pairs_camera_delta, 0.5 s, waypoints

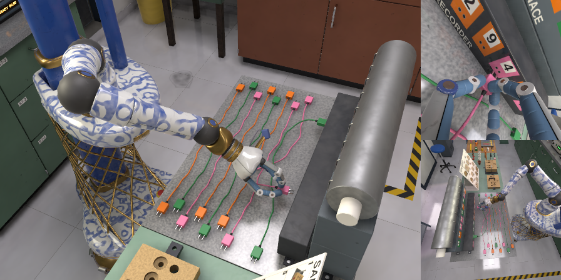R 188 123 1106, 80 58 15, -14 42 -90, 10, tips 0 -18 146, 3 1 139, -12 14 146. Base. Camera 1754, -6 -68 -73

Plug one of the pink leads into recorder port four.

position x=+3 y=+1 z=-1 rotation rx=+4.4 ry=+5.1 rz=-0.4 grip=-10 thumb thumb_x=+0 thumb_y=+10 thumb_z=-5 index index_x=-1 index_y=+0 index_z=-1 middle middle_x=+11 middle_y=-14 middle_z=-8 | base forward=+0 left=+0 turn_left=+0.0
